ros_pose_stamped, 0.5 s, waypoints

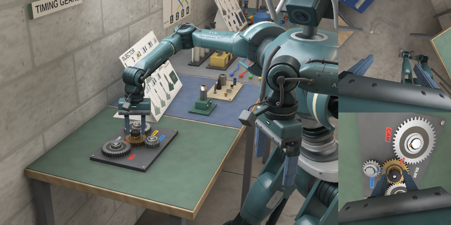R 472 -323 62, 0 0 -100, 96 -30 0, 43. L 317 344 287, 0 0 -100, 0 -100 0, 110. Base. Camera 767 1049 789, -27 -87 -42, -96 29 0
right_pose: {position: {x: 0.4725, y: -0.3226, z: 0.0623}, orientation: {x: 0.805, y: 0.594, z: 0.001, w: 0.002}}
right_gripper: {position: 0.0429}
left_pose: {position: {x: 0.3171, y: 0.3445, z: 0.2872}, orientation: {x: -1.000, y: 0.000, z: 0.000, w: 0.000}}
left_gripper: {position: 0.1100}
base: {forward: 0.0000, left: 0.0000, turn_left: 0.000}

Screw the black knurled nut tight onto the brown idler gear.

right_pose: {position: {x: 0.4725, y: -0.3227, z: 0.0625}, orientation: {x: 0.449, y: 0.894, z: 0.002, w: 0.001}}
base: {forward: 0.0001, left: 0.0001, turn_left: 0.000}
